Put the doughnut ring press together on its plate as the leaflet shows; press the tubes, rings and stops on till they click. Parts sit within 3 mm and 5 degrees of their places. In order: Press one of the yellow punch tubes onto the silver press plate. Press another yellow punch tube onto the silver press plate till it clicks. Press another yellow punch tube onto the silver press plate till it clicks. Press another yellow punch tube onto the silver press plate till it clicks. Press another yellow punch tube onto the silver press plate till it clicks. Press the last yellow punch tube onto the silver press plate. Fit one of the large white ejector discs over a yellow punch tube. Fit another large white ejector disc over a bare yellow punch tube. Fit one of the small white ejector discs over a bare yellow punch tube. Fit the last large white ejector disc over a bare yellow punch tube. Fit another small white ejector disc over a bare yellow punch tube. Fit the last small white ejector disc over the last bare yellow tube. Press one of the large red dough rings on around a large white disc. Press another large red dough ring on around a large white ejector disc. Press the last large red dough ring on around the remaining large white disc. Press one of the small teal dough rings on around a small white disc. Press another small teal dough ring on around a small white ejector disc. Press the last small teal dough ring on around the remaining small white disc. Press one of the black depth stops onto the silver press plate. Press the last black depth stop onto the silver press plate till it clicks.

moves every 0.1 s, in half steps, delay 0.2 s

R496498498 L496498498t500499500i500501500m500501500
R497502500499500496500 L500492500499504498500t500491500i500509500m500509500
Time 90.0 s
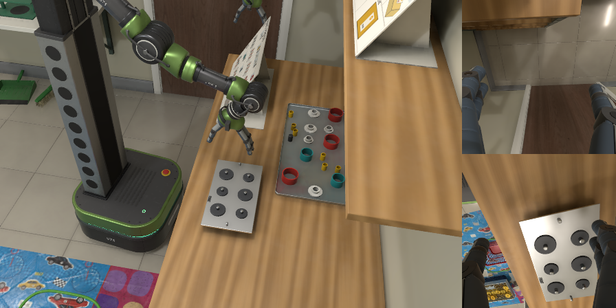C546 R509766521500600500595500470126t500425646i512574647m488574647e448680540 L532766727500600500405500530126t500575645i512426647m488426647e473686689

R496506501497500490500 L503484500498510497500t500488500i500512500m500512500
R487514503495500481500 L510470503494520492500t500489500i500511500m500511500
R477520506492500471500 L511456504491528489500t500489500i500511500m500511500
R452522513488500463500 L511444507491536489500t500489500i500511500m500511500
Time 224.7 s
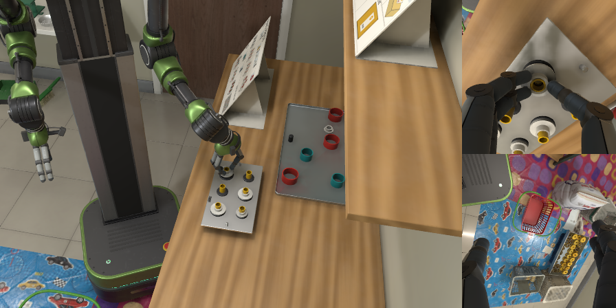C546 R361769493511594467529466411126t500425646i512574647m488574647e335688572 L507780506500600500590500544019t500519645i512482646m488483646e447707568

L498506496t500500501i500501500m500501500
Lt500502500i500498500m500499500
L499504498t500503500i500497500m500497500
Lt500504500i500496500m500496500
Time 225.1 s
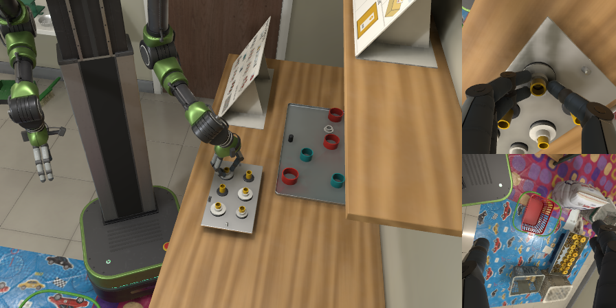C546 R361769493511594467529466411126t500425646i512574647m488574647e335688572 L507782506500600500590500544020t500519645i512482646m488483646e447707567

L499504498m500496500
Lt500503500i500497500
Lt500501500i500497500m500497500
L499494498
L499476498i500497501
L504460500t500499499i500500501m500500501
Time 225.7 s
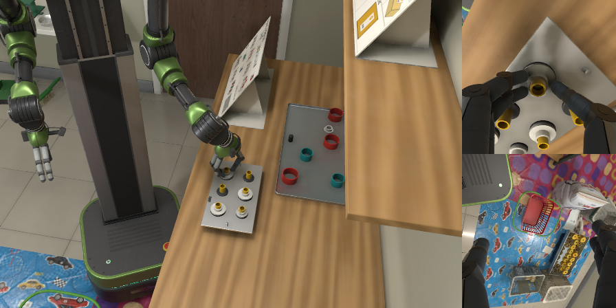C546 R361769493511594467529466411126t500425646i512574647m488574647e335688572 L507782506500600500590500544029t500524645i512478646m488479646e447707567

L514454502500498500500t500495499i500504500m500504500
L537460514t500499500i500501500m500500501
L569470526500496500500t500496500i500503499m500502499
L597480540500494500500t500502501i500499500m500498500
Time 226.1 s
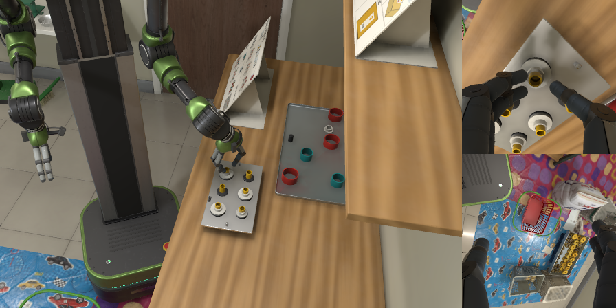C546 R361769493511594467529466411126t500425646i512574647m488574647e335688572 L509776506500600500590500544026t500521644i512478647m488479646e447707568

L615488547500492500500
L621494551502492499500
L624498552502492499500
L624500552502492499500t500501500
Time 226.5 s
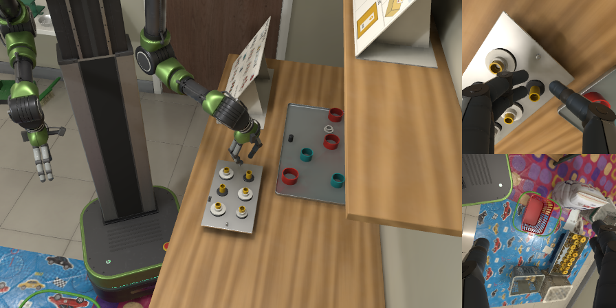C546 R361769493511594467529466411126t500425646i512574647m488574647e335688572 L525772513499600499588501547027t500522645i512478646m488478646e446708562

L624496552501492497500
L624490552501492497500
L624482552501492497500
L621474551502492499500
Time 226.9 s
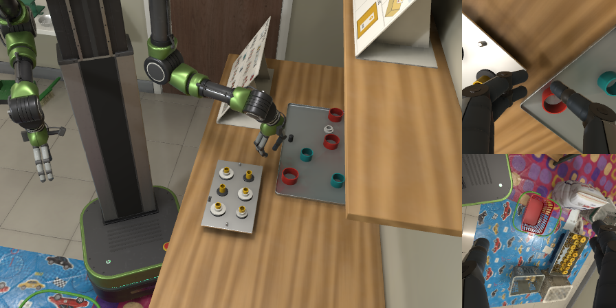C546 R361769493511594467529466411126t500425646i512574647m488574647e335688572 L544771522499600500586501551028t500523645i512478646m488478646e454709552

L619468550502492499500
L619462550502492499500
L618460548501492497500
L618458548501492497500
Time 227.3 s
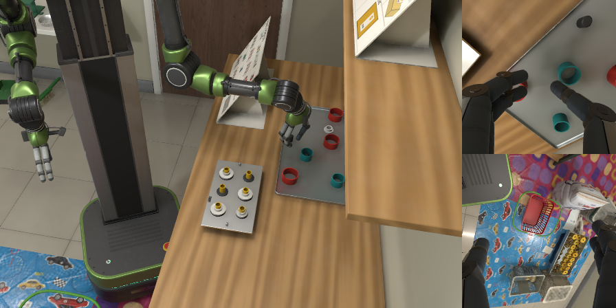C546 R361769493511594467529466411126t500425646i512574647m488574647e335688572 L568767532499600500583501555029t500523645i512478646m488478646e469709546

L618458548501492497500
L618458548502492499500
L617458551500492500500
L616458549500492500500
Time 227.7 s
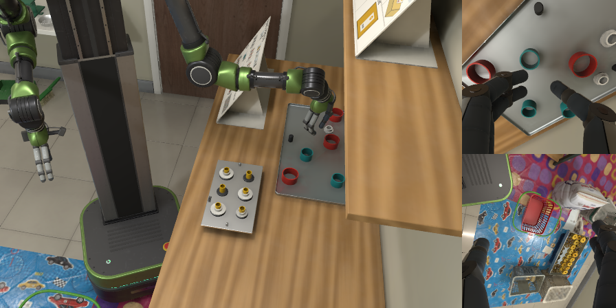C546 R361769493511594467529466411126t500425646i512574647m488574647e335688572 L586761540500600500581500559029t500523645i512478646m488478646e487705544

L616458549502492499500
L615458547501492497500
L613458548
L599462541499494498500
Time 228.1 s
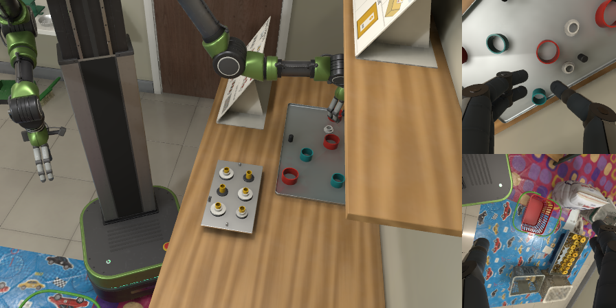C546 R361769493511594467529466411126t500425646i512574647m488574647e335688572 L609753550499600500578501563029t500523645i512478646m488478646e507696544

L578470533
L550482519502496499500
hold
L507496501
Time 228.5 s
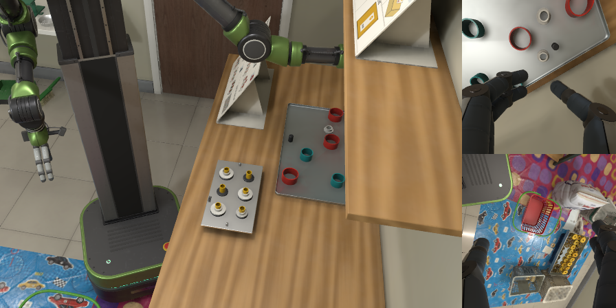C546 R361769493511594467529466411126t500425646i512574647m488574647e336688572 L625747557499600499576501566029t500523645i512478646m488478646e525682547

hold
hold
hold
R499506498 L498504496
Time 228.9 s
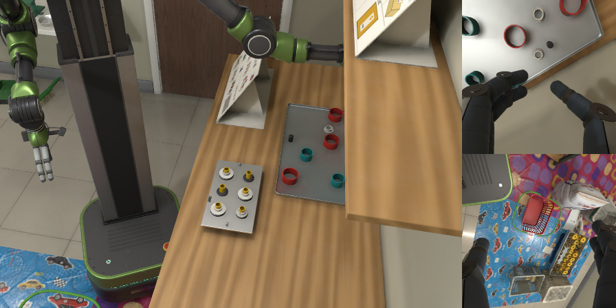C546 R361769493511594467529466411126t500425646i512574647m488574647e336688572 L627746558500600500575500566029t500523645i512478646m488478646e529678547

R498514496e494504507 L498514496e498514505
R498528496e494520507 L498528496e498528505
R497544497e494536507 L498544496e500544504
R497558499e494544507 L498556496e501550506
R497564499e494546505 L501562497e501552506
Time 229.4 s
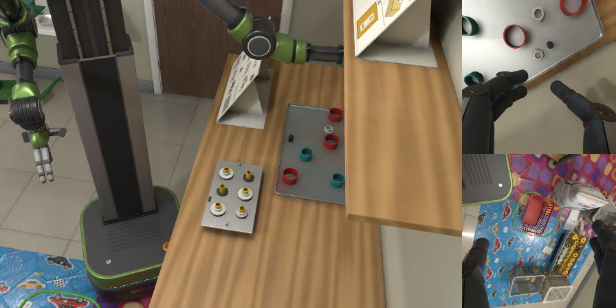C546 R361771493511594467529466411126t500425646i512574647m488574647e336689572 L627748558500600500575500566029t500523645i512478646m488478646e529680547

R499564498e494548505 L501562497e501552506
R498560496e494548505 L501556497e501554506
R498556496e494548507 L499552498e498556505
R498556496e494548507 L499554498e498556505
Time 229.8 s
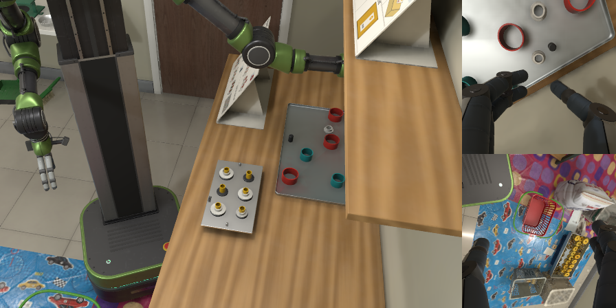C546 R361781493511594467529466411126t500425646i512574647m488574647e336698572 L627758558500600500575500566029t500523645i512478646m488478646e529688547

R498556496e494548507 L499556498e498556505
R499558498e494548505 L498556496e498556505
R499554498e494546507 L498552496e498554505
R499554498e494544507 L498552496e498554505
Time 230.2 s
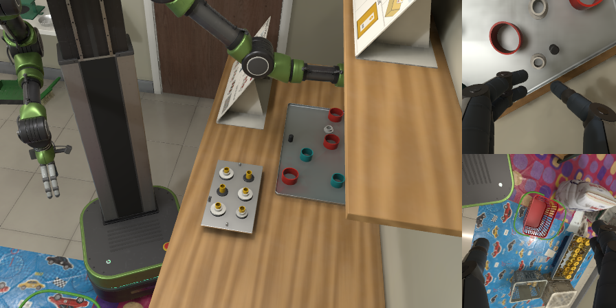C546 R361791493511594467529466411126t500425646i512574647m488574647e336708572 L627767558500600500575500566029t500523645i512478646m488478646e529698547

R497552497e494544507 L499550498e498552505
R497552497e494544507 L499550498e500552504
R498546496e494544507 L499546498e498552505
R499536498e493540510 L499536498e498552505
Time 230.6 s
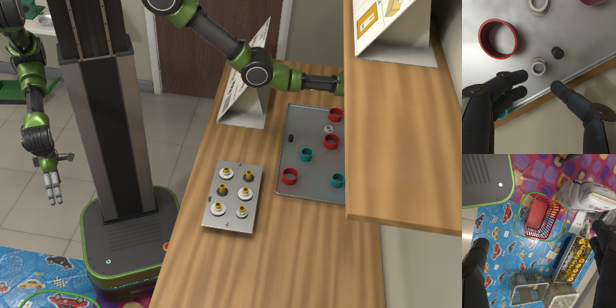C546 R361800493511594467529466411126t500425646i512574647m488574647e336717572 L627776558500600500575500566029t500523645i512478646m488478646e529707547

R499524498e493524508 Le498536505
hold
hold
hold
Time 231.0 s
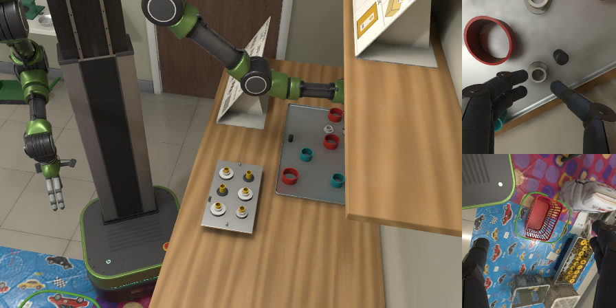C546 R361806493511594467529466411126t500425646i512574647m488574647e336724573 L627783558500600500575500566029t500523645i512478646m488478646e529715547

hold
hold
L500514496
L500528496
L500538496
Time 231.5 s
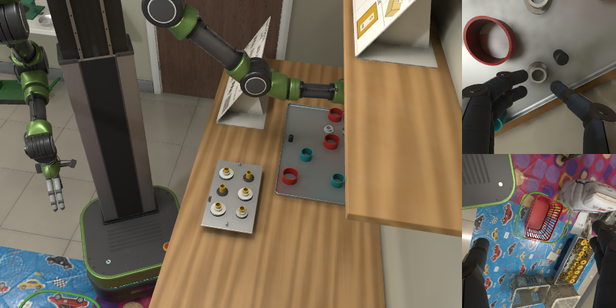C546 R361806493511594467529466411126t500425646i512574647m488574647e335725573 L627783558500600500575500566029t500523645i512478646m488478646e529716547

L501540497
L501536497
L499530498t500496500i500504500m500503500
L499518498t500495500m500504500
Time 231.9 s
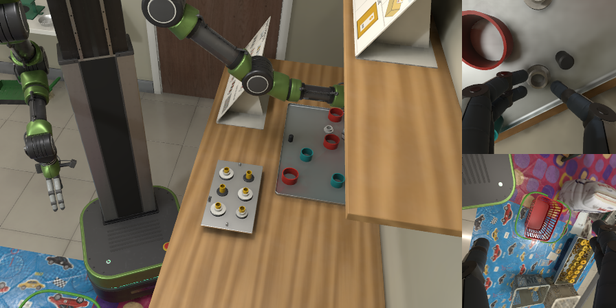C546 R361806493511594467529466411126t500425646i512574647m488574647e335725573 L627789557500600500575500566029t500523645i512478646m488478646e530714547

L499510498i500505500m500504500
Lt500495500i500505500m500504500
Lt500498500i500501500m500501500
Lt500495498i500503499m500503499
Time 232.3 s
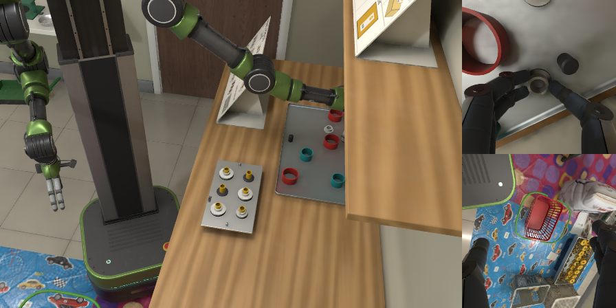C546 R361806493511594467529466411126t500425646i512574647m488574647e335725573 L627792558500600500575500566022t500520645i512481647m488480646e531712547

Lt500494497i500505498m500504498
hold
L499500498
L499486498
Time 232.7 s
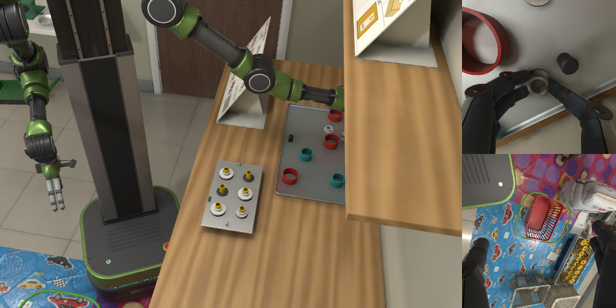C546 R361806493511594467529466411126t500425646i512574647m488574647e335725573 L627792558500600500575500566021t500519645i512481647m488481646e532712547

L498468496
L496450495
L490442491500502500500
L464448479500508500500
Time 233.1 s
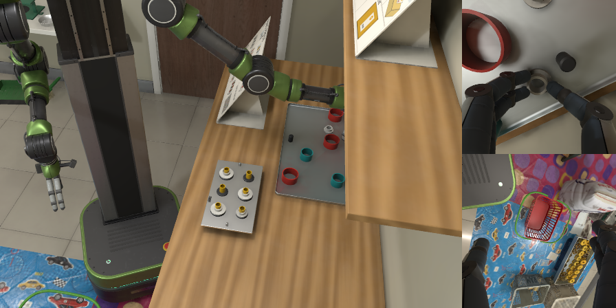C546 R361806493511594467529466411126t500425646i512574647m488574647e335725572 L627789558500600500575500566019t500518644i512481646m488482646e531713547

L438456464500516500500
L409468449500522500500
L392472439500526500500
L385480433501526502500
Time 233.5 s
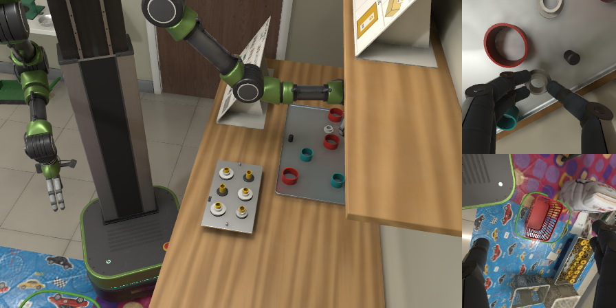C546 R361806493510594467529466411126t500425646i512574647m488574647e335725573 L621780554500600500579500562019t500518644i512481646m488482646e523721546

L382484432501528502500
L382488432499528503500
L382490432498528501500
L383490434498528501500
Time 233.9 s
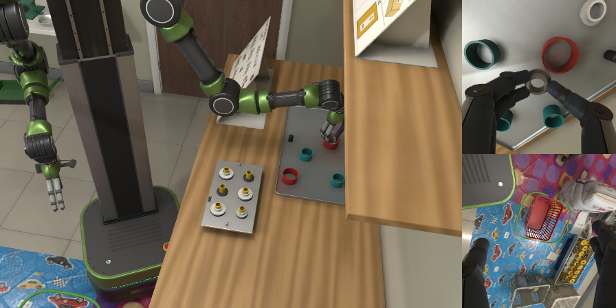C546 R361806493510594467529466411126t500425646i512574647m488574647e335725572 L601776543501600501587499549019t500518644i512481646m488482646e504735544

L383490434500528500500
L383490434501528502500
L382490432501528502500
L383492434499528503500
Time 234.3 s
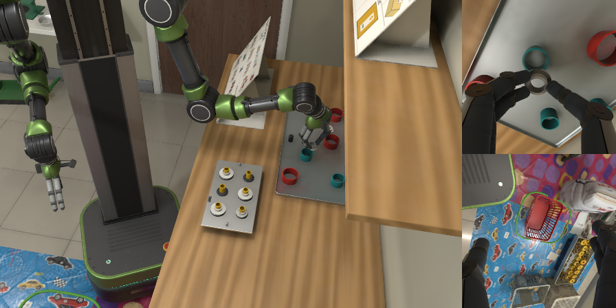C546 R361806493510594467529466411126t500425646i512574647m488574647e335725572 L581774532501600500594499534019t500518644i512481646m488482646e486742543

L383492434499528503500
L383494434499528503500
L382496432500528500500
L383500434500528500500
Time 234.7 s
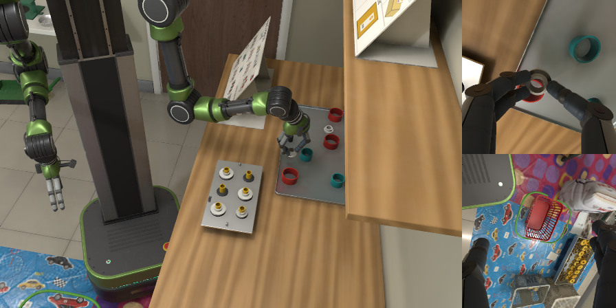C546 R361806493510594467529466411126t500425646i512574647m488574647e335725572 L561772521500600500598500517019t500518644i512481646m488482646e470746545

L385502433500526500500
L388506436499526503500
L394510440499524503500
L415518452499520503500
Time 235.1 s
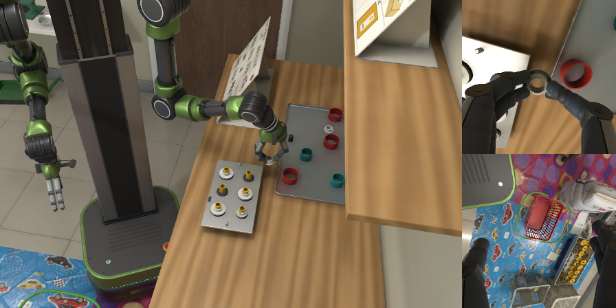C546 R361806493511594467529466411126t500425646i512574647m488574647e335725572 L541771510501600500600499501019t500518644i512481646m488482646e457747550

L441520465498514501500
L469518479
L486510489
hold
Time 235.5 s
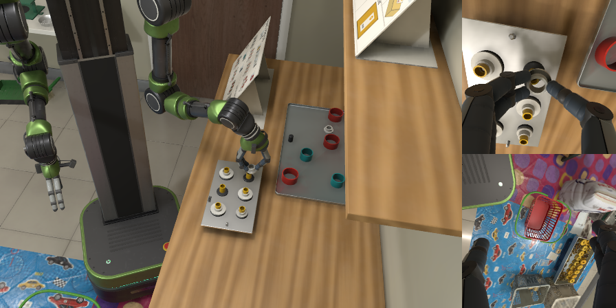C546 R361806493511594467529466411126t500425646i512574647m488574647e335725572 L528774503500600500599500490019t500518644i512481646m488482646e450746557

hold
hold
L499504498505500506500
L501508497508500514500
L501510497
